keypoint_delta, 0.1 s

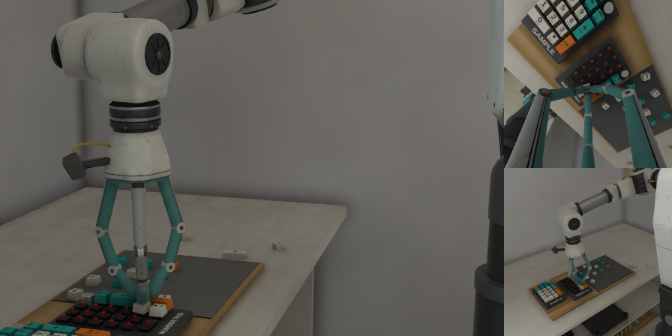R -131 340 932, 1 100 4, -14 -4 99, 8, tips 0 -10 199, 9 6 199, -9 5 199. Base. Camera 399, 0 20 98, 100 -1 0

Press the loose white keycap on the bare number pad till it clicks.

R503502504493500497495502485t500501500i498499499m503498500 B500500500
